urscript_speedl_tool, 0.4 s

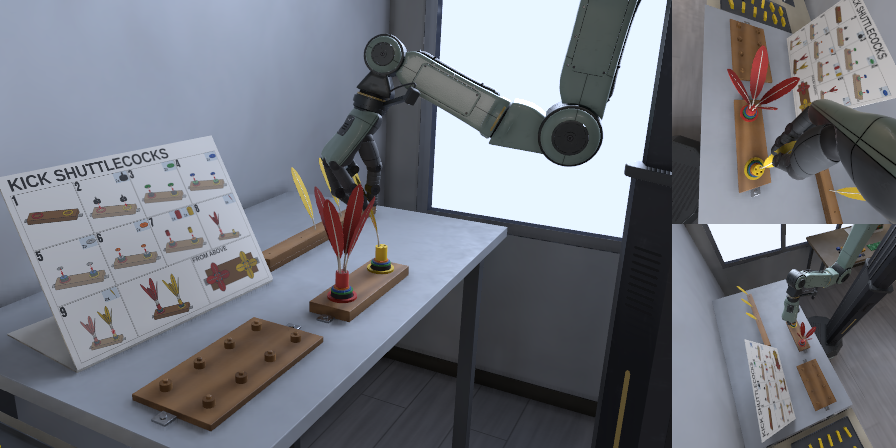R 55 343 1181, 30 95 11, -90 32 -31, 0, tips 22 46 148, 32 60 150, 8 61 149, -13 52 67. Base. Camera 1344, 0 31 95, 100 -1 0

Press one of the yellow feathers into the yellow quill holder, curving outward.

speedl(in_tool([0.000, -0.001, 0.017, 0.01, 0.00, 0.00]), a=5)
rq_move(255)
set_thumb([-0.007, -0.002, 0.002])
set_index([0.001, 0.006, 0.004])
set_middle([0.000, 0.000, 0.000])
set_ring([0.000, 0.000, 0.000])
set_base([0.000, 0.000, 0.000])
